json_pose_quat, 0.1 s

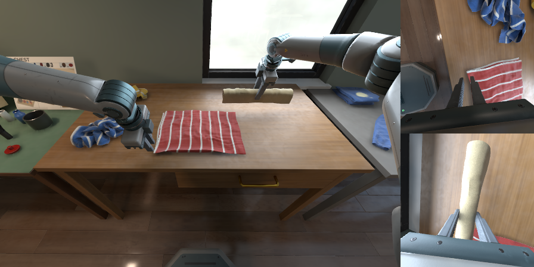R 843 -296 916, 31 0 -95, -95 0 -31, 47. L 509 190 889, 28 0 -96, 96 0 28, 20. Base. Head 0 45. Camera 138 0 1329, 70 0 -71, 0 -100 0
{"right": {"position": [0.843, -0.296, 0.916], "rotation": [0.110, -0.698, 0.698, -0.113], "gripper": 0.047}, "left": {"position": [0.509, 0.190, 0.889], "rotation": [0.100, 0.701, 0.699, 0.101], "gripper": 0.020}, "base": [0.000, 0.000, 0.000], "head": [0.001, 0.787]}

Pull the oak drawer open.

{"right": {"position": [0.843, -0.296, 0.918], "rotation": [0.111, -0.698, 0.698, -0.114], "gripper": 0.037}, "left": {"position": [0.508, 0.190, 0.889]}, "base": [-0.008, -0.005, 0.000], "head": [0.001, 0.784]}
